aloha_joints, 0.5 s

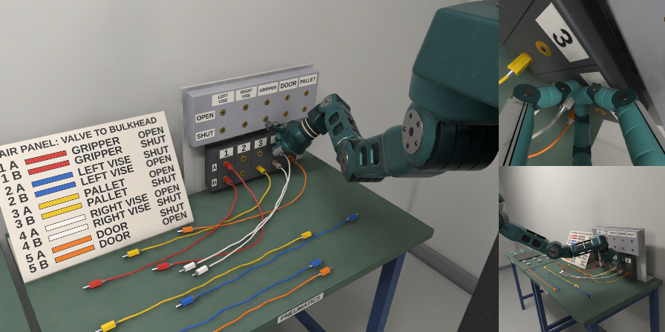R joints 26 48 51 42 -89 23, 722 -178 111, 78 -3 -63, 28 -88 39, 2, tips 0 -12 150, -2 -1 144, -11 6 151. Torso joints 705. Base. Camera -265 531 739, 74 -45 -50, -50 -86 5
[0.448, 0.832, 0.889, 0.730, -1.546, 0.405, 0.01, 0.000, -0.012, 0.150, -0.002, -0.001, 0.144, -0.011, 0.006, 0.151, 0.705, 0.000, 0.000, 0.000]

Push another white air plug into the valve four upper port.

[0.464, 0.781, 0.987, 0.744, -1.584, 0.398, 0.16, 0.000, -0.021, 0.153, 0.019, 0.011, 0.153, -0.018, 0.010, 0.153, 0.705, 0.000, 0.000, 0.001]
